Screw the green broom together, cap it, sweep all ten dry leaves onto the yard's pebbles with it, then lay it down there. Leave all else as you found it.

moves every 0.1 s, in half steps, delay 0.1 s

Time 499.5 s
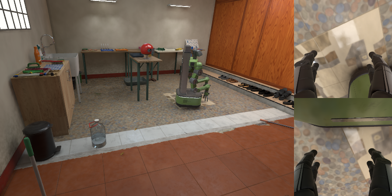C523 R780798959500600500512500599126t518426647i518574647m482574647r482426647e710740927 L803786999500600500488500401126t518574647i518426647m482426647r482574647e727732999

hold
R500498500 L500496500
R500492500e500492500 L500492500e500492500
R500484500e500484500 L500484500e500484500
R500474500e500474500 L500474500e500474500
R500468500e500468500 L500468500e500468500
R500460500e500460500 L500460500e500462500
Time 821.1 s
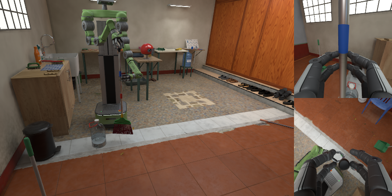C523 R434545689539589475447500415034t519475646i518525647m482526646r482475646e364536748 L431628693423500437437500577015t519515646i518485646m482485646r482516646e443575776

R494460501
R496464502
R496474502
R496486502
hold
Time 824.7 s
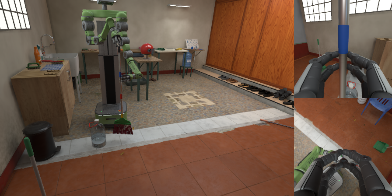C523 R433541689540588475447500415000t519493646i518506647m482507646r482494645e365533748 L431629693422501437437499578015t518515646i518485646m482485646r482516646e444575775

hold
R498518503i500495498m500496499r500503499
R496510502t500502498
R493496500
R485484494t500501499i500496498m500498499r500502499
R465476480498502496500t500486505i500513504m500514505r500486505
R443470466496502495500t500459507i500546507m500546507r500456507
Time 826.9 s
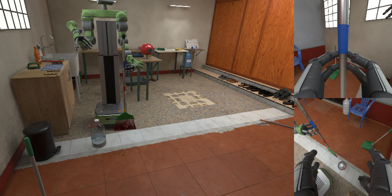C523 R348545665551576459438500422126t518426647i518574647m482574647r482426647e323546750 L447593664442501419419500558015t519515646i518484646m482485646r482516646e440573776

R455516512 L536414440499480502500
R479508505 L536414440500480500500
L535416441500480500500
L529424442498476499500
L524434443497472498500
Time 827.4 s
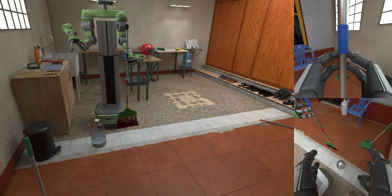C523 R337549667552574458436501423126t518426647i518574647m482574647r482426647e319548754 L456572647456500410410500544015t519515646i518484646m482485646r482516646e443569769

R499498504 L514450443498466496500
L507464446500462497500
L501474447498458496500
L499480450498458496500
L496482460498456496500
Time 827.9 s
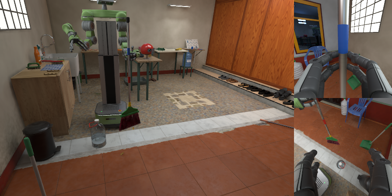C523 R337549667552574458436501423126t518426647i518574647m482574647r482426647e320548754 L461560632484499401401502516015t519515646i518484646m482485646r482516646e440566764

L495482472498458496500
L495484487498468496500
L495488497498478496500
L497494500500482497500
L497492500500486497500
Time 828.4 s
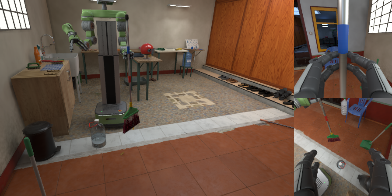C523 R337549667552574458436501423126t518426647i518574647m482574647r482426647e320548754 L461556625514498401401505486015t519515646i518484646m482485646r482516646e434560762

L496488499500488497500
L494484501497486498500
L491482506497478498500
L491482509498472496500t499474486i501537478m501536478r501466480
L491480513498466496500e475486487
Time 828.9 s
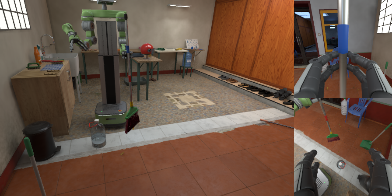C523 R337549667552574458436501423126t518426647i518574647m482574647r482426647e320548754 L460554625527496404404506472015t519515646i518484646m482485646r482516645e431538759

L486482522498462496500e470502491
L480480535499458494500e466500493
Re500498497 L475478546499458494500e466506496
L474480550498460496500
L476480547498462496500
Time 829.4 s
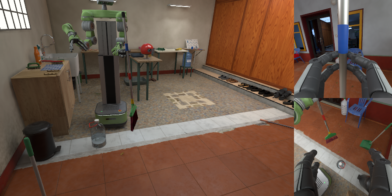C523 R337549667552574458436501423126t518426647i518574647m482574647r482426647e320548754 L457550631557494418419509442015t518515646i518484646m482485646r482516645e424537758

L480482538498468496500
L486484527498478496500
L493490517498488496500
hold
hold
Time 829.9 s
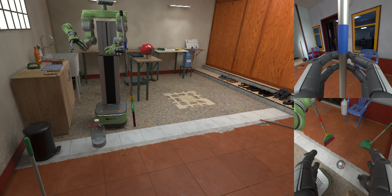C523 R337549667552574458436501423126t518426647i518574647m482574647r482426647e320548754 L453548640575492434435510425015t518515646i518484646m482485646r482516645e418536756

L500494503
hold
hold
hold
L502496504
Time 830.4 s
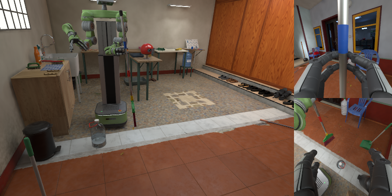C523 R337549667552574458436501423126t518426647i518574647m482574647r482426647e320548754 L453547640575491434435510425015t518515646i518484646m482485646r482516645e418536756

hold
hold
L502496504
hold
Le500534500
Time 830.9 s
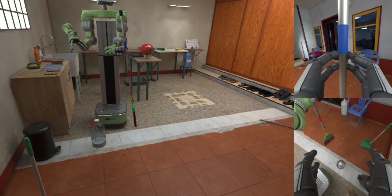C523 R337549667552574458436501423126t518426647i518574647m482574647r482426647e320548754 L453547640575491434435510425015t518515646i518484646m482485646r482516645e418536756

hold
hold
hold
hold
hold
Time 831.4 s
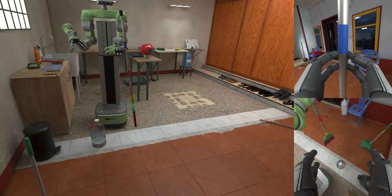C523 R337549667552574458436501423126t518426647i518574647m482574647r482426647e320548754 L453547640575491434435510425015t518515646i518484646m482485646r482516645e418536756

hold
B498502500
B492508500
B481519499
B469530499
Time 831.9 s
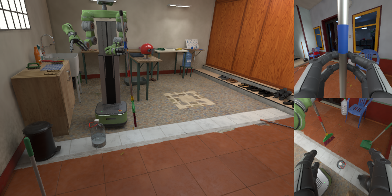C523 R337549668552574458436501423126t518426647i518574647m482574647r482426647e320548755 L454548641575491434435510425015t518515646i518484646m482485646r482516645e419536758

B462538499
B460539499
B464536498
B473527499
B486514499
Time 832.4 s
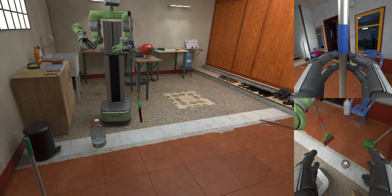C523 R354548691551574457436500423126t518426647i518574647m482574647r482426647e335548776 L470547663575491434435509425015t518515646i518485646m482485646r482516645e434536778

R486510485501500498500 B497505500
B502506499
B502515499
B502524499
B502533500
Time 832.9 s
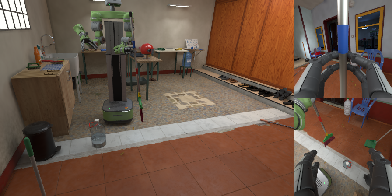C523 R355550691552574457435501424126t518426647i518574647m482574647r482426647e341549780 L471548663574491434434511425015t518515646i518484646m482485646r482516645e439536781

B502541499
B502548498
B503553498
B503558498
B504562498
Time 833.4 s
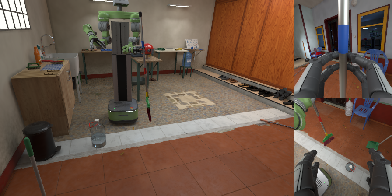C523 R379548695551574457435500424126t518426647i518574647m482574647r482426647e362549782 L495547667574491433434510425015t518515646i518485646m482485646r482516645e461536783

B504565497
B505568498
B504570498
B504572498
B504571497
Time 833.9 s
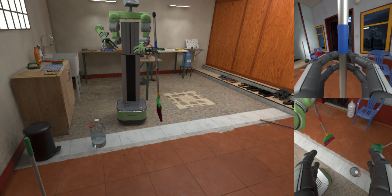C523 R411549697551574456435500424126t518426647i518574647m482574647r482426647e395549784 L527547668574491433434510426015t518515646i518484646m482485646r482516645e494536785

B505569497
B505567498
B504564498
B504560498
R498498503 B503554498
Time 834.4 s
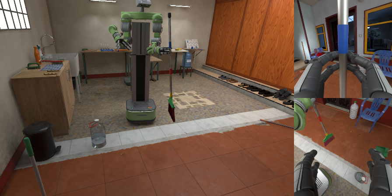C523 R445549699550574456434500425126t518426647i518574647m482574647r482426647e430549787 L561547669573491432433510427015t518515646i518484646m482485646r482516645e529536786

B503549498
B503542498
Lt501474486m500535479r500465480 B503535499
B502528499
B501520499
